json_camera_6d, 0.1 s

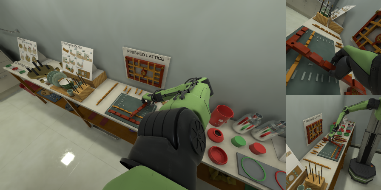R 25 76 910, -8 62 78, -70 -59 40, 19, tips 15 30 124, 23 64 125, 6 63 125, -10 37 62. Base. Head -65 48. Camera 797, 0 -67 -74
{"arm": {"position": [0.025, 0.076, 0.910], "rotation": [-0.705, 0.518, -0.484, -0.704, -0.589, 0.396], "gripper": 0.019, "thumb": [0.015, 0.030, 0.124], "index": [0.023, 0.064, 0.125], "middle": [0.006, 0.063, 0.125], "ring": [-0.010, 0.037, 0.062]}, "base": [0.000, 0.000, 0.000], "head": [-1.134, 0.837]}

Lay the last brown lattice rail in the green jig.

{"arm": {"position": [0.015, 0.060, 0.929], "rotation": [-0.856, 0.372, -0.360, -0.509, -0.729, 0.457], "gripper": 0.004, "thumb": [0.016, 0.049, 0.118], "index": [0.022, 0.054, 0.122], "middle": [0.005, 0.054, 0.121], "ring": [-0.010, 0.037, 0.063]}, "base": [0.000, 0.000, 0.000], "head": [-1.131, 0.838]}
